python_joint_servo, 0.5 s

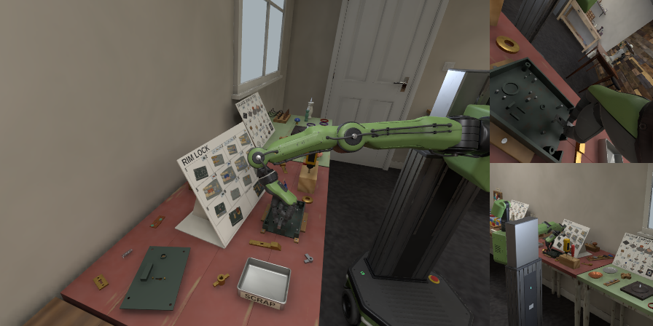R joints -63 92 22 99 20, 204 -693 44, 25 -8 -96, 27 96 -1, 0, tips 15 36 124, 16 56 126, 7 45 64, -10 43 56. Torso joints 541. Base. Camera 796 -785 550, -89 -5 -45, -7 100 3
arm.servo_j([-1.108, 1.611, 0.389, 1.725, 0.352])
arm.gripper.move(0.000)
arm.move_thumb(0.015, 0.036, 0.124)
arm.move_index(0.016, 0.056, 0.126)
arm.move_middle(0.007, 0.045, 0.064)
arm.move_ring(-0.010, 0.043, 0.056)
torso.move(0.541)
base.move(0.000, 0.000, 0.000)

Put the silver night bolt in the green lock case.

arm.servo_j([-1.102, 1.609, 0.400, 1.714, 0.358])
arm.move_thumb(0.016, 0.044, 0.122)
arm.move_index(0.018, 0.047, 0.123)
